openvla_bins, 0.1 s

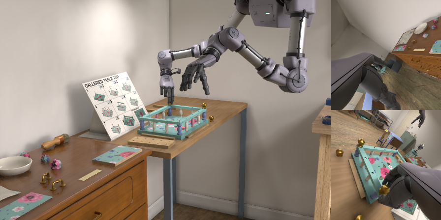R 25 -53 2380, -1 97 23, 13 23 -96, 27, tips 15 26 124, 22 68 125, 5 68 125, -11 40 66, -27 38 59. L 110 -73 1565, -3 99 -13, 77 11 63, 96, tips 15 12 123, 26 -105 124, 5 -106 125, -16 -106 122, -40 -102 103. Base. Camera 604, -1 -97 -23

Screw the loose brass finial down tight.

128 128 128 127 106 123 71 128 128 128 128 128 128 128 128 128 128 128 128 128 128 128 128 128 128 128 128 128 255 128 128 128 128 128 128 128 128 128 128 128 128 128 128 128 128 128 128
